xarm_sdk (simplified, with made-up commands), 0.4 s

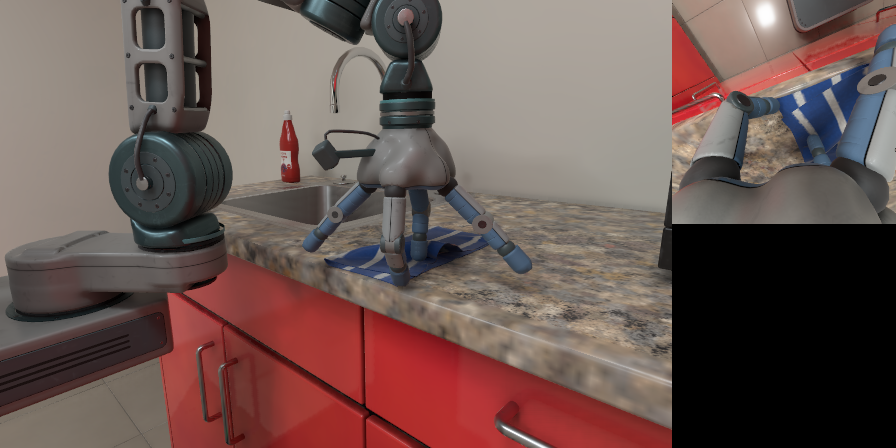R 337 -358 929, 0 0 -100, 91 40 0, 68, tips 0 -21 158, 124 0 138, 0 66 158, -124 0 138. Camera -50 -664 1096, 65 72 -23, 74 -68 -3
arm.set_servo_cartesian([336.8, -358.5, 928.6, 179.8, -0.1, 113.8])
arm.set_gripper_position(361)
arm.move_thumb(0.0, -21.2, 157.8)
arm.move_index(124.1, 0.0, 137.9)
arm.move_middle(0.0, 65.8, 157.8)
arm.move_ring(-124.3, 0.0, 137.7)

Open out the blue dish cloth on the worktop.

arm.set_servo_cartesian([362.0, -356.3, 963.3, 179.8, -0.1, 104.6])
arm.set_gripper_position(308)
arm.move_thumb(0.0, -30.0, 157.5)
arm.move_index(124.0, 0.0, 138.0)
arm.move_middle(0.0, 46.2, 157.7)
arm.move_ring(-123.5, 0.0, 138.3)
